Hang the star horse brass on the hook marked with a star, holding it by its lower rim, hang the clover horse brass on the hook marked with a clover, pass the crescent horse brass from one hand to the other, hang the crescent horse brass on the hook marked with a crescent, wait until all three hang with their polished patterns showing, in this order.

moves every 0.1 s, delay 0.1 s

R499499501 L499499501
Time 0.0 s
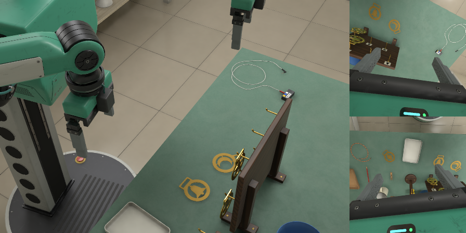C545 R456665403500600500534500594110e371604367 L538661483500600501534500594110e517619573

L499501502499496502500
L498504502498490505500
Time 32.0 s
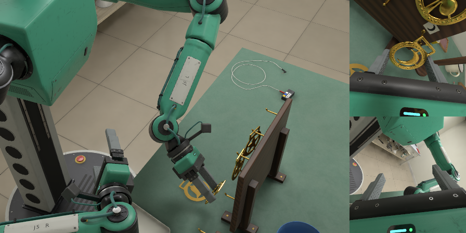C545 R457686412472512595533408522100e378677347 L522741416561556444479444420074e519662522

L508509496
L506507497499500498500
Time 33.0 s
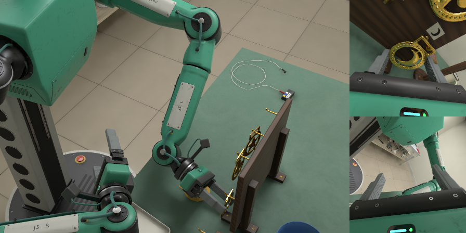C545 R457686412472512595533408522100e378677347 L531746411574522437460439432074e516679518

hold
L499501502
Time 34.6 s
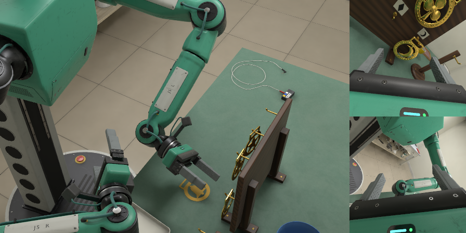C545 R457686412472512595533408522100e378677347 L518736427575519436457440432098e520675525

L490455539500499497500
L491462533500499497503
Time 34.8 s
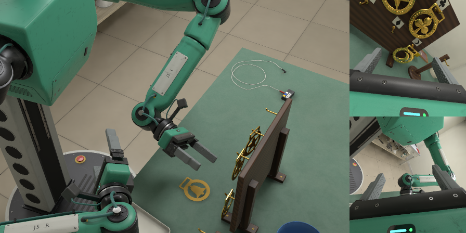C545 R457686412472512595533408522100e378677347 L516727435575517436456440433107e523668531

L493472525
L496483515
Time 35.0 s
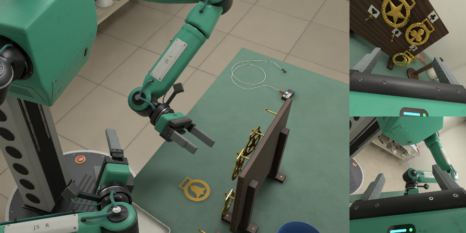C545 R457686412472512595533408522100e378677347 L515719442576516436455441432110e524662536

hold
L500498502500500499500
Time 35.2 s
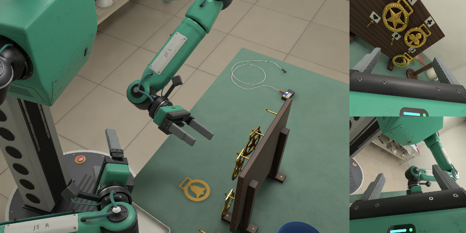C545 R457686412472513595533408522100e378677347 L514717444576515437455441432110e525660539

hold
L499499501
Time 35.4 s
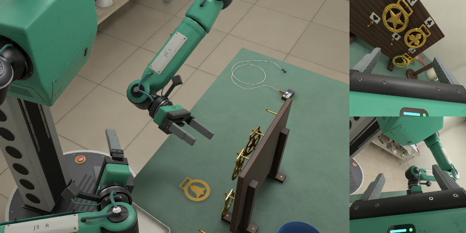C545 R457686412472512595533408522100e378677347 L514717444576515437455442432110e525660539

hold
hold
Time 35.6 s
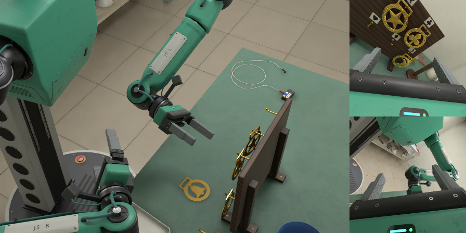C545 R457686412472512595533408522100e378677347 L514717444576515437455442432110e525660539

hold
hold
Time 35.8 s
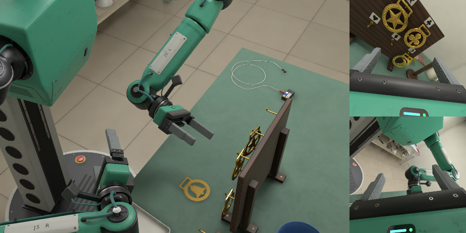C545 R457686412472512595533408522100e378677347 L514717444576515437455442432110e525660539

hold
hold
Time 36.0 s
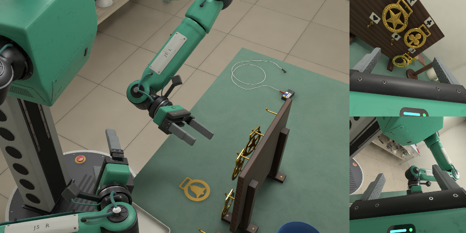C545 R457686412472512595533408522100e378677347 L514717444576515437455442432110e525660539

hold
hold
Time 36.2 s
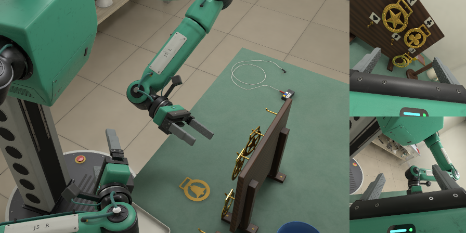C545 R457686412472512595533408522100e378677347 L514717444576515437455442432110e525660539

hold
hold
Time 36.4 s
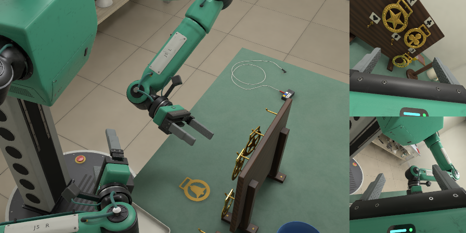C545 R457686412472512595533408522100e378677347 L514717444576515437455442432110e525660539

hold
hold
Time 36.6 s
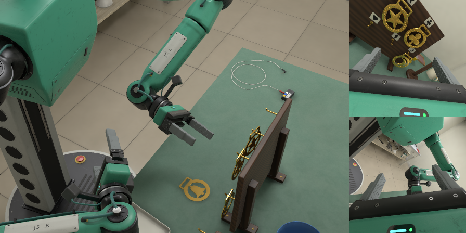C545 R457686412472512595533408522100e378677347 L514717444576515437455442432110e525660539

hold
hold
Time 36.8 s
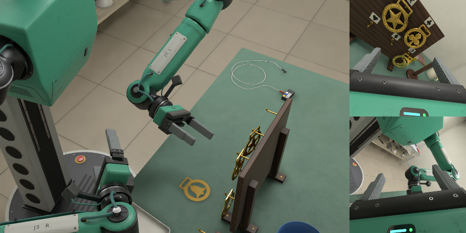C545 R457686412472512595533408522100e378677347 L514717444576515437455442432110e525660539

hold
hold
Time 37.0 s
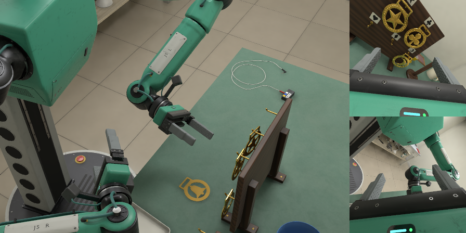C545 R457686412472512595533408522100e378677347 L514717444576515437455442432110e525660539

hold
hold
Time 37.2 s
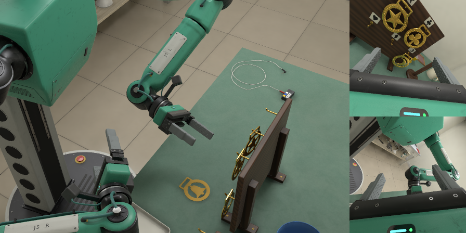C545 R457686412472512595533408522100e378677347 L514717444576515437455442432110e525660539

hold
hold
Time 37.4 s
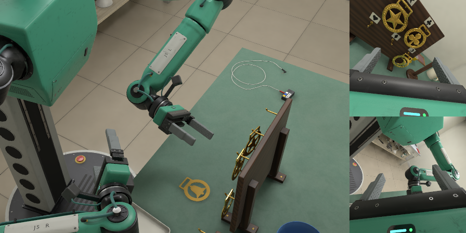C545 R457686412472512595533408522100e378677347 L514717444576515437455442432110e525660539

done
